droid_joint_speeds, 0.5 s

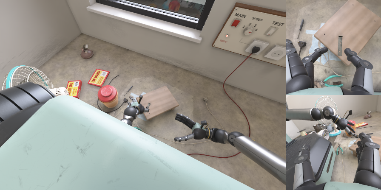R joints 40 43 -93 74 -23 62 121, 361 -70 288, -23 97 -7, 95 21 -25, 126, tips 0 -75 145, 23 74 147, 0 74 147, -23 74 147. L joints -26 -7 -2 104 8 -39 78, 436 202 177, 62 2 -78, 0 -100 -3, 45, tips 0 40 145, 23 -102 130, 0 -23 147, -23 -102 130. Torso joints 273. Camera 111 29 982, 44 22 -87, 45 -89 0

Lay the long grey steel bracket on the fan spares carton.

[0.00, 0.00, 0.00, 0.00, 0.00, 0.00, 0.00, 0.00, 0.000, 0.000, 0.000, 0.000, 0.000, 0.000, 0.000, 0.000, 0.000, 0.000, 0.000, 0.000, 0.31, 0.03, -0.20, -0.56, 0.20, 0.25, 0.09, 0.81, 0.000, -0.021, 0.000, 0.000, 0.000, 0.000, 0.000, 0.000, 0.000, 0.000, 0.000, 0.000, 0.000]
